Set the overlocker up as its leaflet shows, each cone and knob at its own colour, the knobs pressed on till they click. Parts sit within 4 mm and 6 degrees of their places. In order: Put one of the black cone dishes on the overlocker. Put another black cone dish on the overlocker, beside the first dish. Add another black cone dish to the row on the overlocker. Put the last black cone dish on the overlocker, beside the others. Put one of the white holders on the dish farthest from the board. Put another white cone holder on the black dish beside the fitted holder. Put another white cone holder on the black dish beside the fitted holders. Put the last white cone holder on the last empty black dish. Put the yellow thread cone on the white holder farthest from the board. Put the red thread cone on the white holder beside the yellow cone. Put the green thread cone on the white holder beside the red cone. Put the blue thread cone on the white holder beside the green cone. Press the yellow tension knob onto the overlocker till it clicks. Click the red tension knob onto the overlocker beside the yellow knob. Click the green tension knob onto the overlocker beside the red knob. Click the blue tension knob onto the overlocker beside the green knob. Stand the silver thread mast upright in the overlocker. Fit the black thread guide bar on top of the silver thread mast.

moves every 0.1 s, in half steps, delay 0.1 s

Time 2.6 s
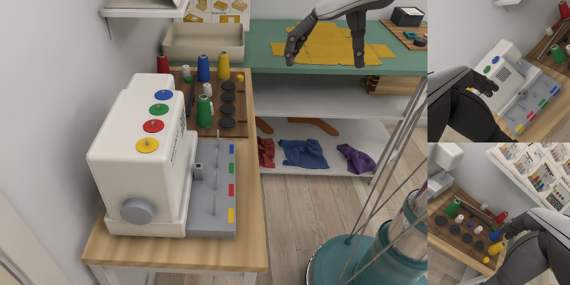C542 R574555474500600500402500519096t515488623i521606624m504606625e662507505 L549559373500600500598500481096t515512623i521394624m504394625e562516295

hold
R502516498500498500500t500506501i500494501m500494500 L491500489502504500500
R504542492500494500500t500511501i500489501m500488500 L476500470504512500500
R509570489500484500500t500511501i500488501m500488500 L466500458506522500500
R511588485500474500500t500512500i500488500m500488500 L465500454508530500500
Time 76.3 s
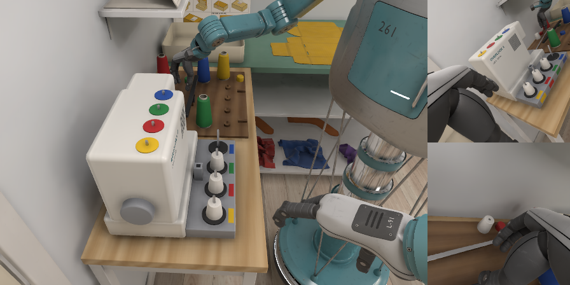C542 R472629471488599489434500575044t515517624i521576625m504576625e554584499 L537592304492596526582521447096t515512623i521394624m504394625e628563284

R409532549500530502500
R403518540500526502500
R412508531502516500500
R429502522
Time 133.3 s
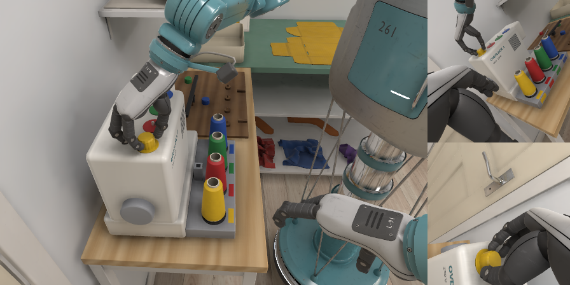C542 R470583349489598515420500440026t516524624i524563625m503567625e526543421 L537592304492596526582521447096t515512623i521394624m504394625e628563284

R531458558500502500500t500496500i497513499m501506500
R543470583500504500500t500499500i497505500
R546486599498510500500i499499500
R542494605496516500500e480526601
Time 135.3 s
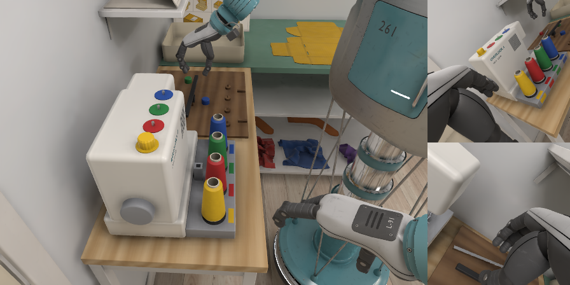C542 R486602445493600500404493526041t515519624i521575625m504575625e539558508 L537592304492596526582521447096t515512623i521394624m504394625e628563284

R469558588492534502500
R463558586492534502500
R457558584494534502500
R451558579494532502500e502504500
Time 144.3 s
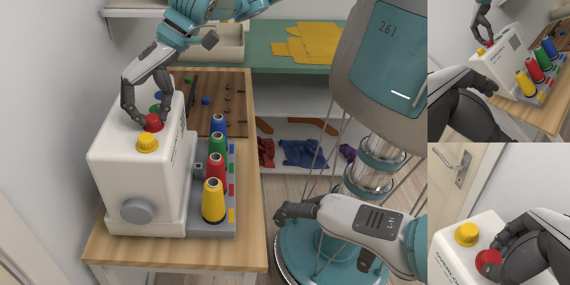C542 R470584364504599483404499471021t516528624i522564625m504563625e520554445 L537592304492596526582521447096t515512623i521394624m504394625e628563284

R498532504
R498536506
hold
R498532508
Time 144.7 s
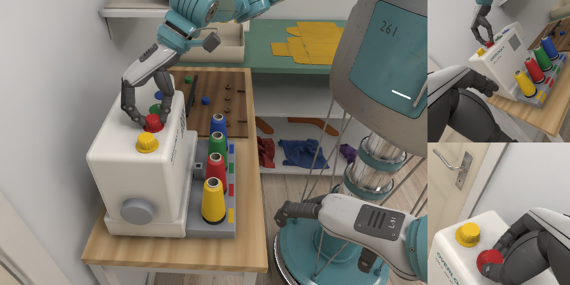C542 R470584364503598482405497470021t517528624i516565625m504562625e520555445 L537592304492596526582521447096t515512623i521394624m504394625e628563284

R498520506
R498506504
R498496504
R500490504
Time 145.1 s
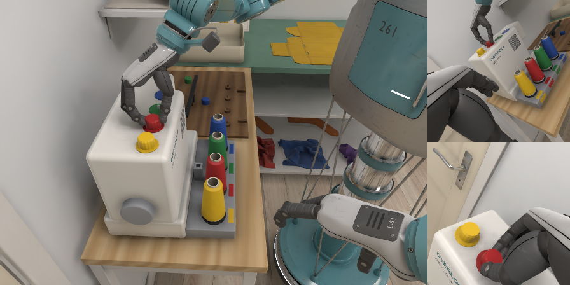C542 R470584364504599483404499471021t518528624i516564625m504562625e520554445 L537592304492596526582521447096t515512623i521394624m504394625e628563284

R500490504
hold
hold
R500494504t500521494i503486496m501493498
R500496504t500499500i500499500m500499500
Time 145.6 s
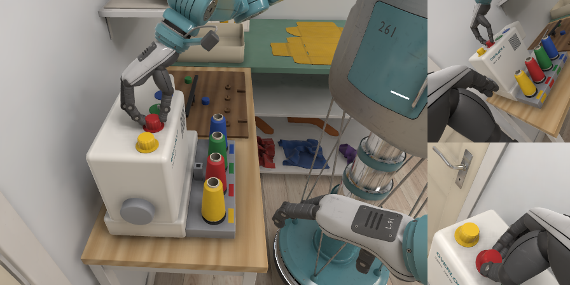C542 R470584364504599484404499471021t518527624i517565625m504562625e520554445 L537592304492596526582521447096t515512623i521394624m504394625e628563284

R500498504500500500500i499501500m500501500
Rt499499500i499501500m500502500
R500498502t499499499i499501499m500502499
R502494502t499498499i499502499m500503499
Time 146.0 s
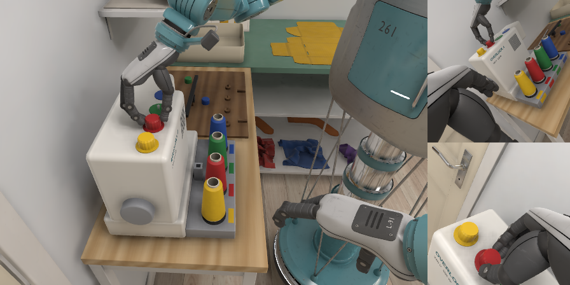C542 R470584364504599484404499471026t519525625i516568626m504564625e520554445 L537592304492596526582521447096t515512623i521394624m504394625e628563284

R511478513t498493500i500508500m500509500
R522462529t498493500i502510500m500510500
R541466557t498495500i503507500
R553484579t498499500i504500500m501503500
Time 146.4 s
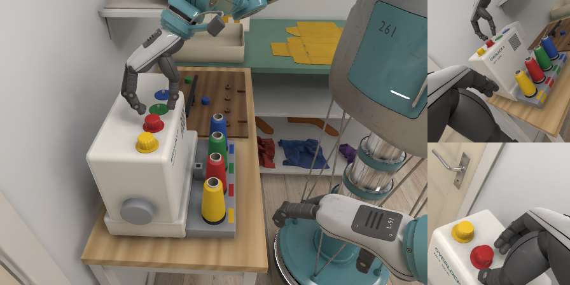C542 R473578368504599484404499471041t517519624i517576625m503573625e519554448 L537592304492596526582521447096t515512623i521394624m504394625e628563284

R556498594e504518598
R552506599502502498500
R548514601504504498500
R542520601504506498500
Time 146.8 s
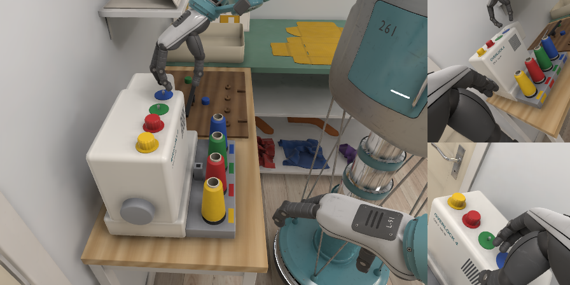C542 R485578391503599484404499472041t515518624i521575625m504575625e521558472 L537592304492596526582521447096t515512623i521394624m504394625e628563284

R532526602504508498500
R524530604504508498500
R518536603506508498500
R510538603506508500500
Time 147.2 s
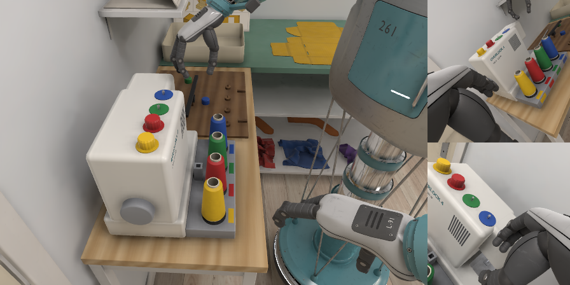C542 R491583410502599486403499477041t515519624i521575625m504575625e526559488 L537592304492596526582521447096t515512623i521394624m504394625e628563284

R502542602504508500500e548470595
R498544602504510498500e551460589
R494546600506510498500e549456577
R490546598506510500500
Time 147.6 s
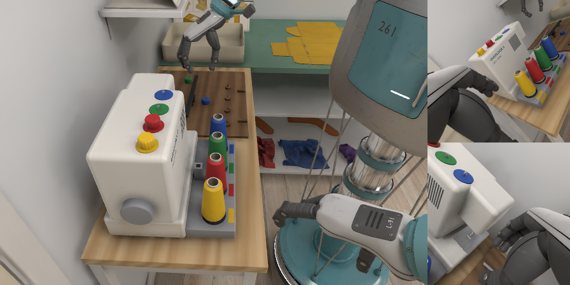C542 R491592431502599489401500484041t515519624i521575625m504575625e537554508 L537592304492596526582521447096t515512623i521394624m504394625e628563284

R486548597506510500500
R484548597504510500500
R482548597504510500500
R480548597506510500500
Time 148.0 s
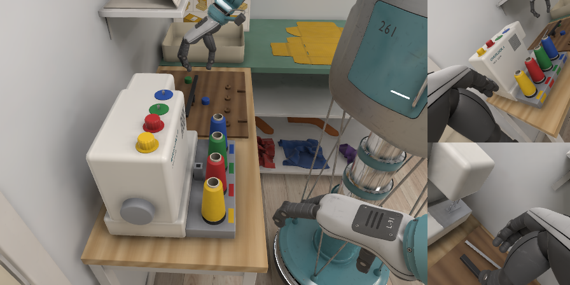C542 R488603452501600493400500491041t515519624i521575625m504575625e546543521 L537592304492596526582521447096t515512623i521394624m504394625e628563284

R478548597506508500500
R478548597504508500500
R476546597504510500500
R478544599504510500500
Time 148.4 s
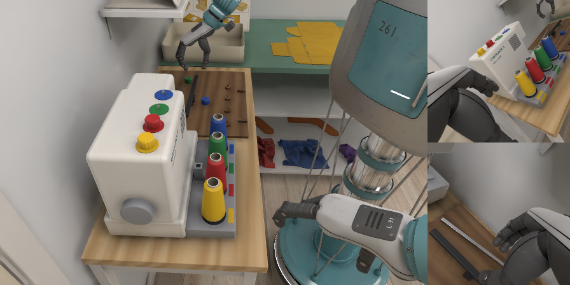C542 R484613473501600496400500497041t515519624i521575625m504575625e551534525 L537592304492596526582521447096t515512623i521394624m504394625e628563284

R476542599506508502500
R478542599506508502500
R478542599504508500500
R478546597502506500500
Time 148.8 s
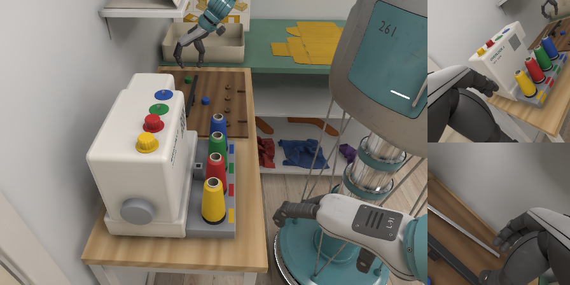C542 R479622494500600500400500503041t515519624i521575625m504575625e553532526 L537592304492596526582521447096t515512623i521394624m504394625e628563284

R478556591
R481564583502502500500
R484564563
R489556543
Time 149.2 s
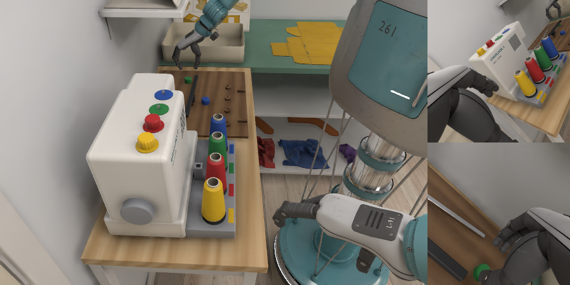C542 R475634512500600500400500506041t515519624i521575625m504575625e553538526 L537592304492596526582521447096t515512623i521394624m504394625e628563284

R493534524
hold
hold
hold
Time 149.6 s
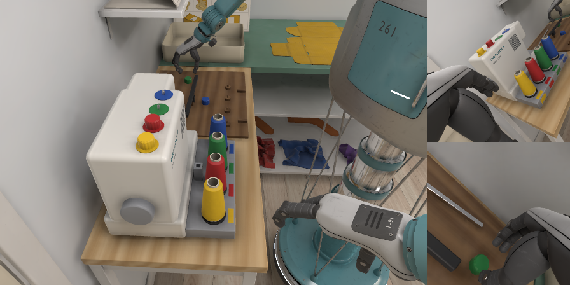C542 R474640516500600501400500506041t515519624i521575625m504575625e552544524 L537592304492596526582521447096t515512623i521394624m504394625e628563284

hold
R500520498t500503500i500498500m500498500
R500540496t500505500i500496500m500496500
R500542496i500496500m500496500
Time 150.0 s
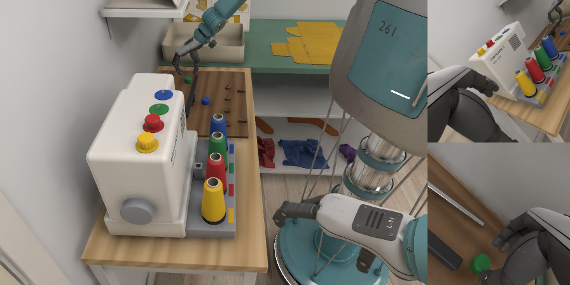C542 R474643516500600501400500506039t515520624i521574625m504574625e551546523 L537592304492596526582521447096t515512623i521394624m504394625e628563284

R500530498t500504500i500496500m500496500
R500516500t500503500i500496500m500496500
Rt500503500i500496500m500496500
Rt500503500i500496500m500496500
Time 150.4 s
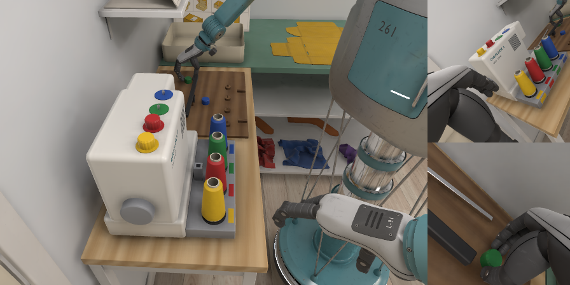C542 R474648516500600501400500506029t516525624i521568625m504568625e551551521 L537592304492596526582521447096t515512623i521394624m504394625e628563284

Rt500503500i500496500m500496500
Rt500499500i501500500m500496500
R500496498t500501500i500499500m499500500
R500472496t500509498i500495499m500499499
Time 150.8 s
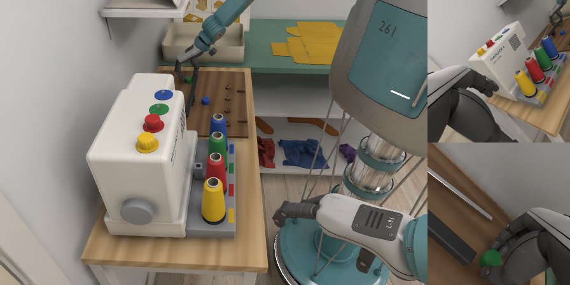C542 R474648516500600501400500506026t515525624i521566625m504565625e551551521 L537592304492596526582521447096t515512623i521394624m504394625e628563284

R503444490t501516496i500490497m500497498
R508422470t501514497i500492498
R515418447i499491498m500495499
R519426425500496500500t501513497
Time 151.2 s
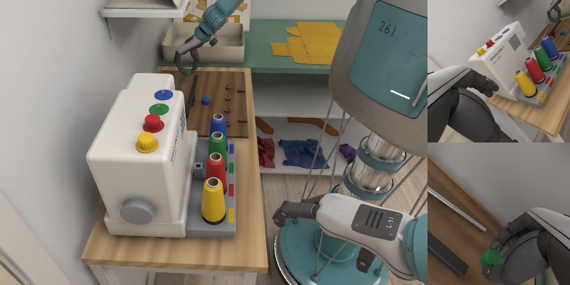C542 R475636511500600501400499506022t515528624i522565625m504565625e552543524 L537592304492596526582521447096t515512623i521394624m504394625e628563284

R521440411500492500500t501515496i499489497m500494499
R524452403498492500500t501517495i500488496m501494498
R524460401498492500500t501518494
R524466397500490498500i499488496
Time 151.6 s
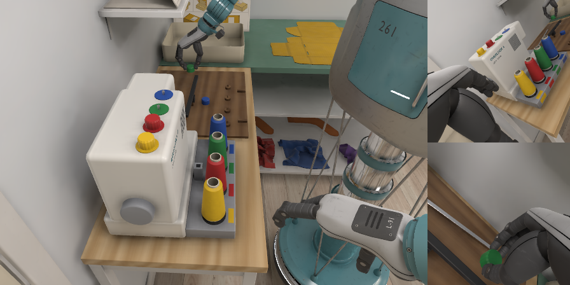C542 R479623493499600501400499501022t515528624i521564625m504565625e553533526 L537592304492596526582521447096t515512623i521394624m504394625e628563284

R524468397500488498500m500494497
R522466397498488500500
R522464397498488500500
R520460399500488500500e479540481
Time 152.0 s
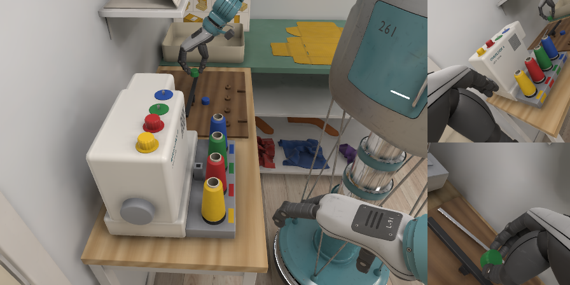C542 R484616471499600500400499493022t515528624i521564625m504565625e551537525 L537592304492596526582521447096t515512623i521394624m504394625e628563284

R518456401500488500500e474542474
R514452403500488500500
R514448405500488498500
R510446404500488498500
